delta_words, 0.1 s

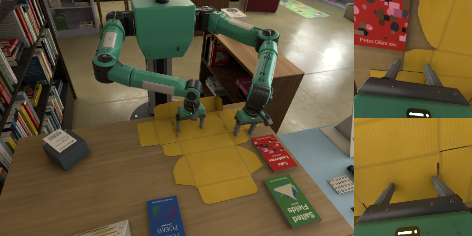R 77 735 743, 0 100 0, -97 0 -25, 100. L 315 726 707, -8 100 -2, -97 -8 -25, 64. Base. Camera 750, 2 67 74, 100 -3 0

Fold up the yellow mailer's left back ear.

R left 1 down 21 tipaway 0 open 1 L left 1 down 16 near 3 tipaway 0 B500500500
